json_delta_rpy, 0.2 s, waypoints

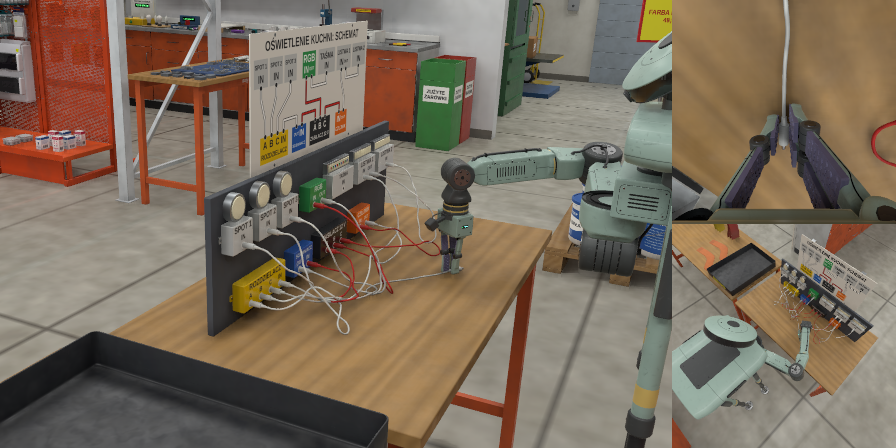R 600 -164 20, -2 -3 -100, 80 -60 0, 11. Base. Camera 129 1572 729, 40 -86 -32, -90 -43 3

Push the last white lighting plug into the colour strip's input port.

{"arm": {"position": {"x": 1.4, "y": -0.3, "z": 30.0}, "rotation": {"roll": 0.0, "pitch": 0.0, "yaw": 1.0}, "grip": 0.00}}
